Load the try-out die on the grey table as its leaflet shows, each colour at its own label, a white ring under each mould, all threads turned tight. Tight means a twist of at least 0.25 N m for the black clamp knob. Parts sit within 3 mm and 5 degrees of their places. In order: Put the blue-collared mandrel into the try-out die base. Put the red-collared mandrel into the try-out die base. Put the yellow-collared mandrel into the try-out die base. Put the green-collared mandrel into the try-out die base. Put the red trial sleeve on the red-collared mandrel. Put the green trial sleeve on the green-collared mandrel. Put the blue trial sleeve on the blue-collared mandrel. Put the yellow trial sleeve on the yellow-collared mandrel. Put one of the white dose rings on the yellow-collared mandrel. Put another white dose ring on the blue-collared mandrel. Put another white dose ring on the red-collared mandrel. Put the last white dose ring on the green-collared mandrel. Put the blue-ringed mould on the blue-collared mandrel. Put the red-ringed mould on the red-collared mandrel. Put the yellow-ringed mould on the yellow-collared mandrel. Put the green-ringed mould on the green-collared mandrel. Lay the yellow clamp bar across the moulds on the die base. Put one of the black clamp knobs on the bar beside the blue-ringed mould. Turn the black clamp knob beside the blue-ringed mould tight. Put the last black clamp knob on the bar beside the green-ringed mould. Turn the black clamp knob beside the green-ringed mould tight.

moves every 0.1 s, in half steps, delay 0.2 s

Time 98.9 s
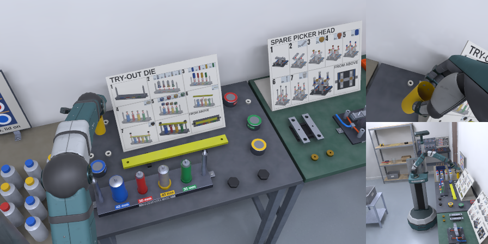C550 R420747459482598503514499599035t515521624i521571625m504571625e436662348

R568456427497512500500
R573460430497514500500
R579466432497516500500
R586474436498518499500
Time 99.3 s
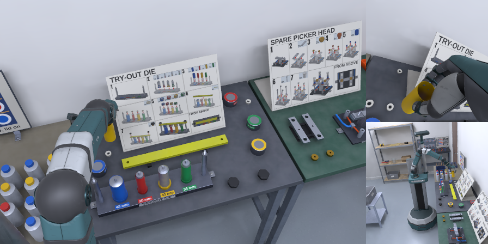C550 R433737443483598505521499598035t515521624i521571625m504571625e441652330

R592482442498518499500
R596488446498520499500
R601496447498522499500
R601504447498524499500
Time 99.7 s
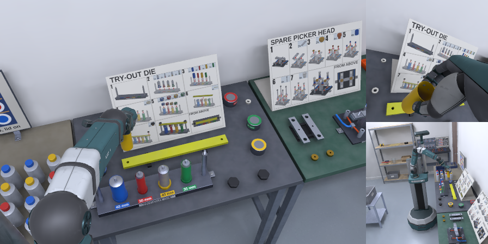C550 R451731429483598507534499594035t515521624i521571625m504571625e444647316

R592514448498522499500
R580524451498520499500
R556532465498514499500t502511498
R532532482
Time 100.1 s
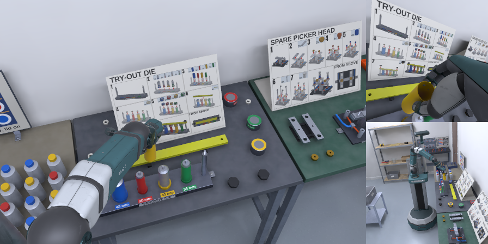C550 R471732418484598509549500587035t515521624i521571625m504571625e445645309

R516520492498502499500
hold
hold
hold
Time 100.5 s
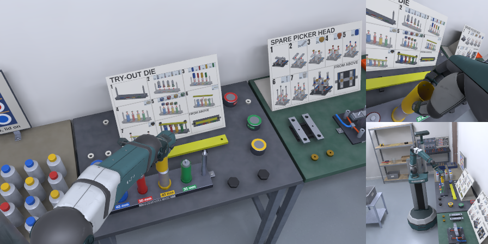C550 R478738414485598509555500584035t516521624i521571625m504571625e447645309

R502508501498498499500
R503516502
R502524501498498499500
R500530500
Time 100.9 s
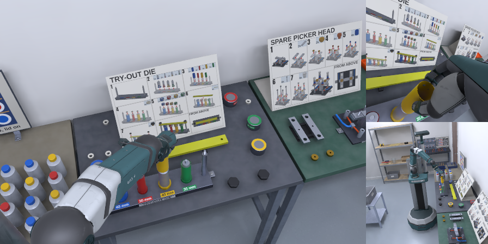C550 R479738414486599509554500584035t516521624i521571625m504571625e447646310

R500538500
R501548498
R501558498
R500564500
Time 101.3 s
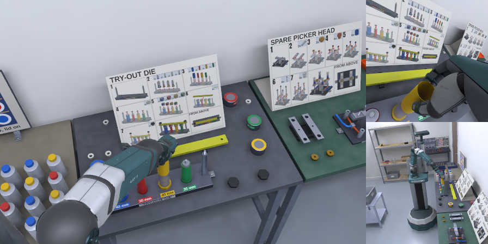C550 R479744414486599508553501585035t516521624i521571625m504571625e448646313

R500560500
R501548498
R501534498
R501522498
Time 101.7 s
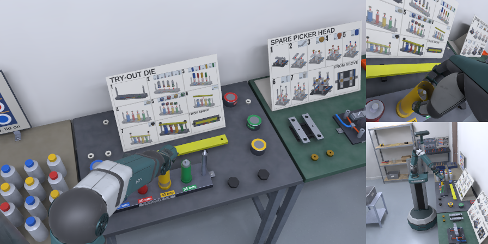C550 R479758414486599508553501585035t516521624i521571625m504571625e451649321

R500512500
hold
hold
R501500498
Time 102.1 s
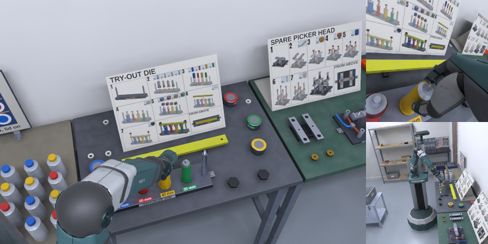C550 R479764414486599508553500585035t516521624i521571625m504571625e452650325

Rt500508499i499494499
Rt500503500i500498500m500499500
Rt500499500i500501500m500501500
Rt500497500i500503500m500503500
Rt500495500i500505500m500505500
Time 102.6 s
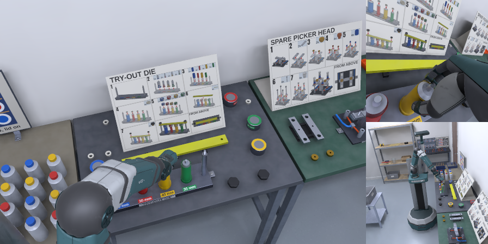C550 R479764414486599508553500585035t516520624i521571626m504571625e452650324

hold
R500500500t500498500i500503500m500504500
Rt499500500
R500498500
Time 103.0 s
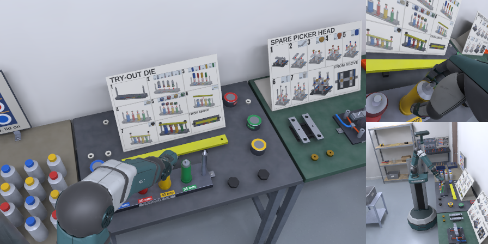C550 R479764414486599508553501585043t516517624i521575626m504575625e452650324

R500486500
R500472500
R500456500
R500446500
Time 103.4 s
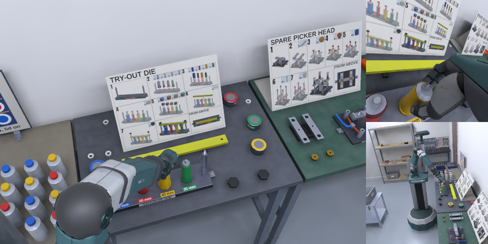C550 R479762414486599508553501585046t516516625i521577626m504577625e452650324

R500454500
R500468500
R500482500
hold
